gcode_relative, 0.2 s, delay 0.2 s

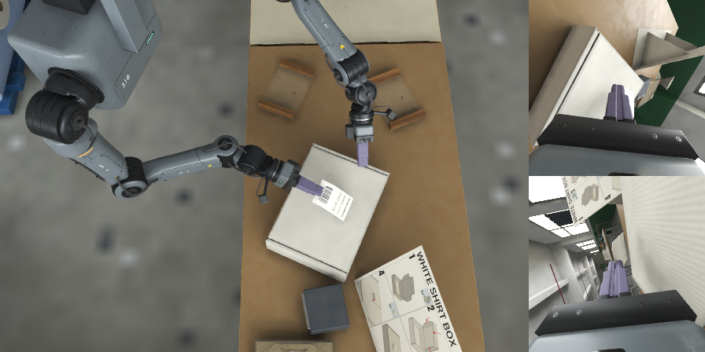R 590 -55 178, 97 -2 -26, -26 2 -97, 0. L 684 77 177, 31 -65 -69, 30 -63 72, 0. Base. Camera 717 -582 1603, -19 34 -92, 93 37 -5

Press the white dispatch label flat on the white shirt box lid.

T1 G91 G1 X-1.8 Y-0.1 Z-18.9 A0.0 B0.0 C0.0 S0.1
T2 G91 G1 X-1.6 Y-29.2 Z-14.3 A0.1 B0.0 C-0.5 S0.0
